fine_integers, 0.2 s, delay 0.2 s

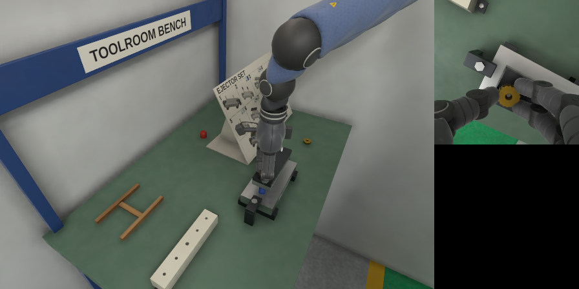R 648 -207 144, -1 0 -100, 54 -84 -1, 16, tips 0 -20 176, 15 19 177, -15 18 177. Base. Camera 419 265 655, 50 -59 -63, -77 -64 -1
64826,-20698,14431,-30138,-8771,196,1626,0,-2023,17611,1517,1874,17749,-1517,1832,17704,0,0,0

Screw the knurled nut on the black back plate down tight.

65155,-20733,14493,-31269,3230,44,126,0,-83,16780,1517,468,17214,-1517,577,17267,-3,-5,1
